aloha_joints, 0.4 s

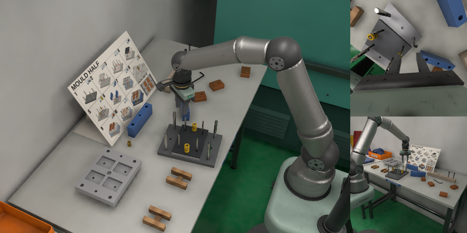R joints 2 25 -4 96 2 58 -62, 560 -44 1008, 0 0 -100, 83 -56 0, 38. Torso joints 509. Base. Camera 146 870 1991, 30 -63 -72, -90 -43 0
[0.036, 0.441, -0.062, 1.682, 0.028, 1.021, -1.084, 0.35, 0.509, 0.000, 0.000, 0.000]

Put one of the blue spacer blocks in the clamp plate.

[0.041, 0.733, 0.005, 1.188, -0.017, 1.221, -1.384, 0.42, 0.510, 0.000, 0.000, 0.000]
